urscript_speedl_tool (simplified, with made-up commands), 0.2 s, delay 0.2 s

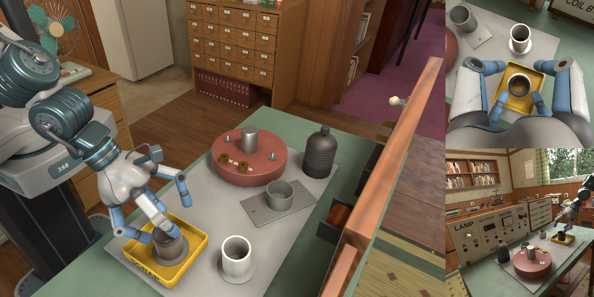R -125 457 356, 51 85 -13, -75 37 -55, 79, tips 0 -49 157, 49 0 157, 0 49 157, -49 0 157. Camera 584, -2 63 78, 100 3 0

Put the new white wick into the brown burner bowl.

speedl(in_tool([0.129, -0.128, 0.140, 0.04, -0.02, 0.01]), a=5)
rq_move(125)
set_thumb([0.000, 0.000, 0.000])
set_index([0.000, 0.000, 0.000])
set_middle([0.000, 0.000, 0.000])
set_ring([0.000, 0.000, 0.000])
